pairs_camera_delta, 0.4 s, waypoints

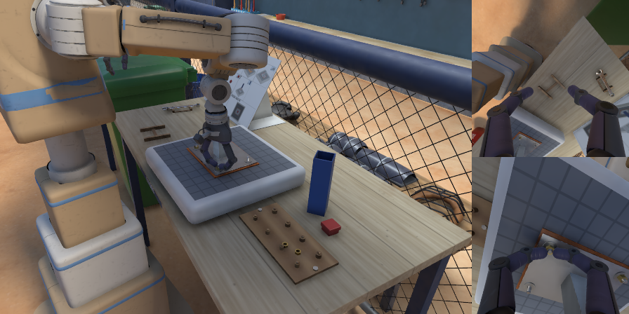R -51 31 992, 1 87 50, -79 -30 53, 7, tips 0 -13 130, 0 11 131. L -430 -324 1270, 1 87 49, 31 -47 82, 57, tips 0 37 146, 0 -36 146. Base. Camera 599, -1 -87 -50

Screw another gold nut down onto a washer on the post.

R: position x=+0 y=+1 z=-1 rotation rx=+0.0 ry=+22.2 rz=+12.7 grip=-1 thumb thumb_x=+0 thumb_y=-1 thumb_z=+0 index index_x=+0 index_y=+1 index_z=+0 | L: position x=+0 y=+0 z=+0 thumb thumb_x=+0 thumb_y=+0 thumb_z=+0 index index_x=+0 index_y=+0 index_z=+0
